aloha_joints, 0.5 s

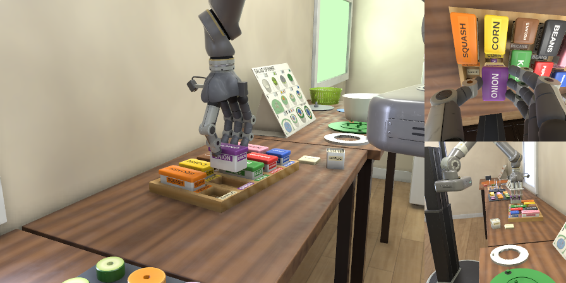R joints -55 45 -57 115 34 55 41, 538 66 985, 1 -6 -100, 9 -99 6, 49, tips 0 -37 175, 30 35 178, 0 35 178, -30 35 178. Torso joints 857. Base. Camera -97 770 1220, 67 -70 -24, -72 -69 -2
[-0.962, 0.792, -0.991, 2.014, 0.588, 0.962, 0.710, 0.32, 0.000, -0.037, 0.175, 0.030, 0.035, 0.178, 0.000, 0.035, 0.178, -0.030, 0.035, 0.178, 0.857, 0.000, 0.000, 0.000]

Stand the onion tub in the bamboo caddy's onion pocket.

[-0.900, 0.860, -0.902, 2.011, 0.696, 0.879, 0.673, 0.23, 0.000, 0.003, 0.158, 0.030, 0.011, 0.171, 0.000, 0.011, 0.171, -0.030, 0.011, 0.171, 0.857, 0.000, 0.000, 0.000]
